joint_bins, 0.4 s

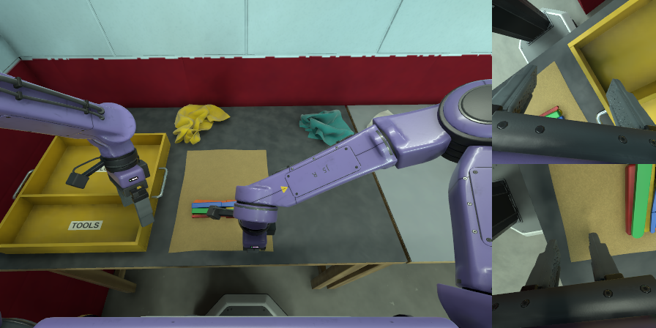R joints 108 18 61 126 71 72 -6, 304 -17 53, 0 1 -100, 100 0 0, 40. L joints 150 18 5 118 0 -71 -11, 353 262 128, -43 -2 -90, 62 72 -31, 94. Torso joints 732. Base. Head 0 54. Camera 123 0 638, 58 0 -81, 0 -100 0

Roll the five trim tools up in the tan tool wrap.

128 128 128 128 128 128 128 108 107 197 206 158 42 101 164 255 129 128 128 128 128 128
